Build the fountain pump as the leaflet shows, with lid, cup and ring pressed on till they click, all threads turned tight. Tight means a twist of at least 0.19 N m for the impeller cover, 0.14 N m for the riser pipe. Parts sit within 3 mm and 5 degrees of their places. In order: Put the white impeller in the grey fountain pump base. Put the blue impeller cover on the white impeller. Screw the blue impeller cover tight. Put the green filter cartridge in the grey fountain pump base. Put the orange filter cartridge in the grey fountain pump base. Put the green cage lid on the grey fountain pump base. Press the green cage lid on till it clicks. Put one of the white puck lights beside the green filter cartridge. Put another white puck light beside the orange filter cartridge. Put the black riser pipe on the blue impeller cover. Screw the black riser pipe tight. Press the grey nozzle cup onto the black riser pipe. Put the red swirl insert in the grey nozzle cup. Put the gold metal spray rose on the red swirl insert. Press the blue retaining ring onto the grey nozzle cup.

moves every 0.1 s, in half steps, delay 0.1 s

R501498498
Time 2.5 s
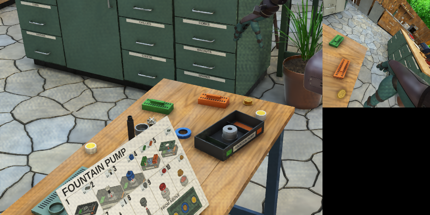C530 R577690707500600500427500568096t515488623i521606624m504606625r487607622l472604602e623564649

hold
Re501502496
Re500504492
Re498508485
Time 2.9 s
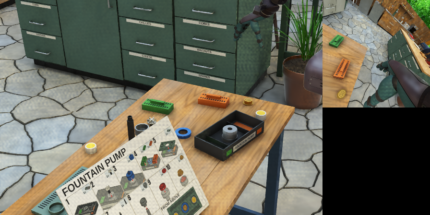C530 R577690707500600500427500568096t515488623i521606624m504606625r487607622l472604602e624564649

Re493510479
Re487512473
R502496499e482514468
Re479516463
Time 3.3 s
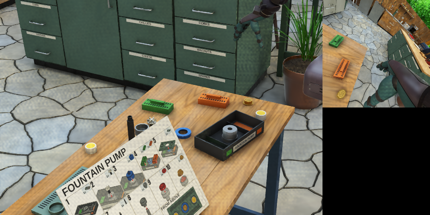C530 R577690707500600500427500568096t515488623i521606624m504606625r487607622l472604602e623566646

Re478520461
Re478524459
Re479526457
Re483528458
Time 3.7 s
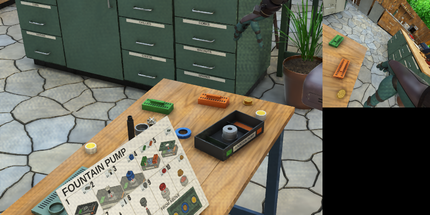C530 R577690707500600500427500568096t515488623i521606624m504606625r487607622l472604602e620569640

Re484530460
Re488530461
Re489532464
R501500498e491532466
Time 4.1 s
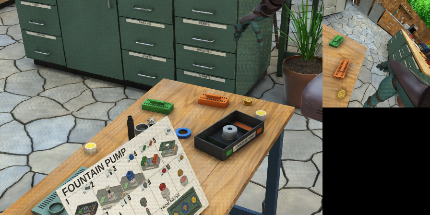C530 R577690707500600500427500568096t515488623i521606624m504606625r487607622l472604602e617574633

Re494528471
Re496524476
Re497520482
R502500499
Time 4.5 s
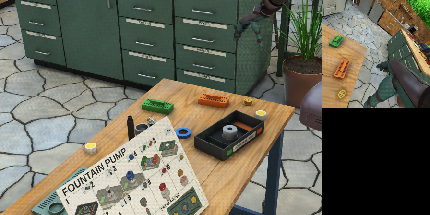C530 R577690707500600500427500568096t515488623i521606624m504606625r487607622l472604602e616579627

Re498512491
R502500499
hold
hold
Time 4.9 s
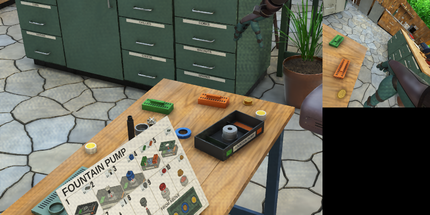C530 R577690707500600500427500568096t515488623i521606624m504606625r487607622l472604602e616581626

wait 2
Ri499500500m500490500r500497501
Ri497500500m500466493r500476499l501488505
Ri495500500m501445471r501442481l504457504
Ri495500500m502450457r502440455l507437481
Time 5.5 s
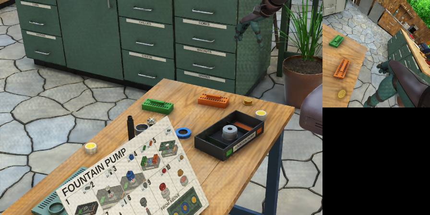C530 R577690707500600500427500568092t515488623i519606624m504583622r487591622l473597606e616581625

Rm502472461r503461449l506449456
Rm501492479r502489464l503477458
Rm501497492l500498475
Rm500500495r500500495l500501494
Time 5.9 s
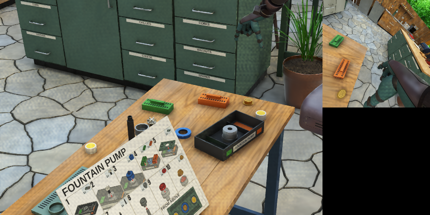C530 R577690707500600500427500568072t515488623i515605624m506544579r490540569l479538566e616581625

Rm500500496r500500498l501500498
Rl501500498
Rl500501497
Rl500500498
Rl500500499
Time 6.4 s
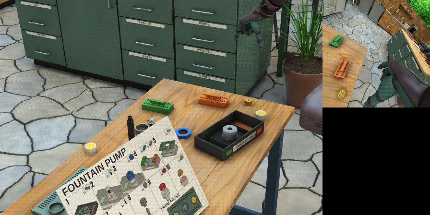C530 R577690707500600500427500568072t515488623i515605624m506543575r490540566l479539560e616581625

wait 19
B500503500
B501511500
B502523500
B503533500
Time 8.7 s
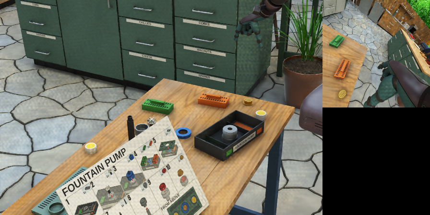C530 R576690706500600500427500568072t515488623i515605624m506543575r490540566l479539560e615581624

B504542500
B505550500
B506557499
B506561499
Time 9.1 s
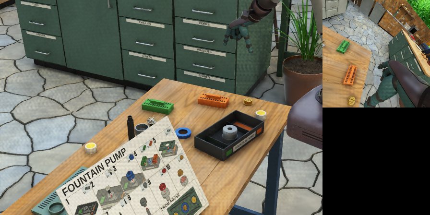C530 R563690694500600500427500568072t515488623i515605624m506543575r490540566l479539560e602581612

B506565500
B506567500
B507567500
B506565500
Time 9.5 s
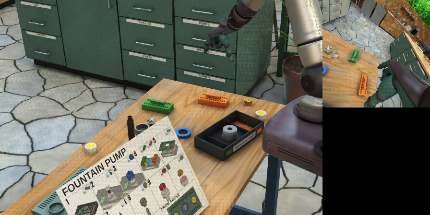C530 R542690675500600500427500568072t515488623i515605624m506543575r490540566l479539560e580581594

B506561500
B505556500
B505550500
B504543499
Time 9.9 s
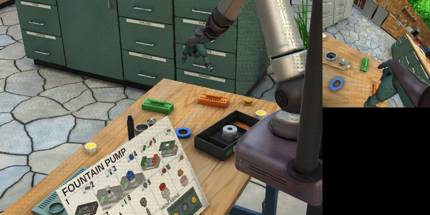C530 R521690657500600500427500568072t515488623i515605624m506543575r490540566l479539560e560581576

B503534499
B502524500
B501513500
hold
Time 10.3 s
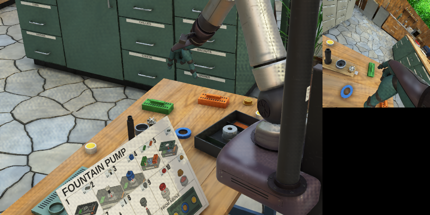C530 R509690646500600500427500568072t515488623i515605624m506543575r490540566l479539560e549581565

hold
hold
hold
hold
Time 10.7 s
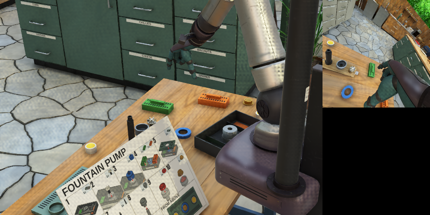C530 R509690646500600500427500568072t515488623i515605624m506543575r490540566l479539560e548581565

hold
hold
hold
hold
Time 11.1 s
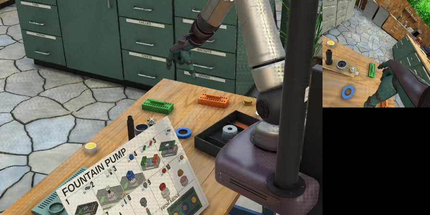C530 R509690646500600500427500568072t515488623i515605624m506543575r490540566l479539560e548581565

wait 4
R513496483500492500500t500508502i500486502
R528494466500484500500t500512502i500483502
R550490439500472500500t500511501i500485501
R566488419500462500500t500511500i500489500
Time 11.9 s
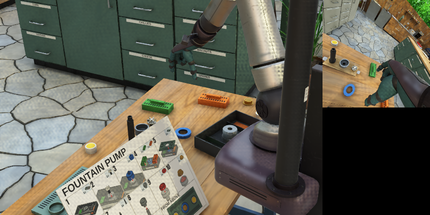C530 R512690643500600500423500564056t515497625i515591626m506543575r490540566l479539560e550580564

R579486402500452500500t500509500i500489500
R584484393499448502500t500510500i500490500
R587484389499446502500t500510500i500496500
R587484389500446500500t500509500i500498500
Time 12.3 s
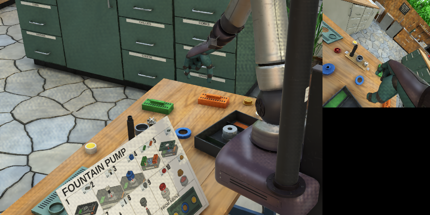C530 R525687627500600501409500541038t515508625i515579626m506543575r490540566l479539560e559575557

R587486389498446499500t500503500i500492499m500500499r500500499
R589486388498446499500t501519497i502475495m500500497r500500497l500501498
R589490388498446499500t500504499i500495499m500500499r500501500l500501500
R591492388498446499500t500499500i500508501m500500501r500500501
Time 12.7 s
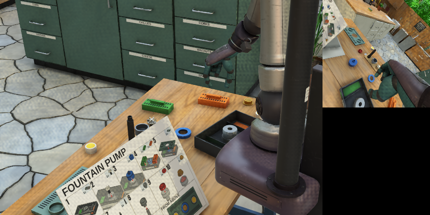C530 R539685609500600501401500511017t516522624i516563623m506543573r490540565l479539559e566572548

R588498394498446499500l500500501
R582504400498452499500
R566508421498464499500t500499500
R547510443
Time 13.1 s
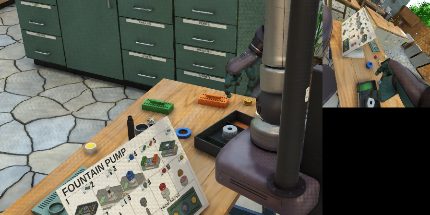C530 R554685591499600501402500481029t515516625i515577625m506543574r490540566l478539560e568570540

R528508468
hold
hold
R502500499
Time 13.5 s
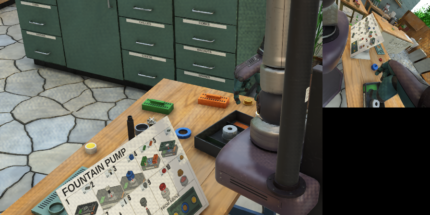C530 R558686586500600501403500476029t515517624i515577625m506543574r490540566l478539560e569570539

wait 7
R502500501
hold
hold
R489500511500502500500
R471500523500506500500
R444502545500512500500
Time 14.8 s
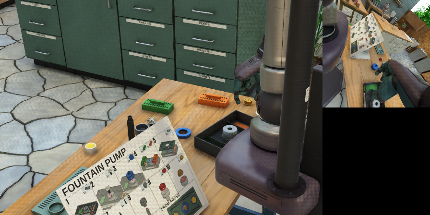C530 R558686587500600500403500477029t515517624i515577625m506543574r490540566l478539560e569570539

R423504560500518500500
R407508574500522500500
R397512579500524500500
R394516583500524500500
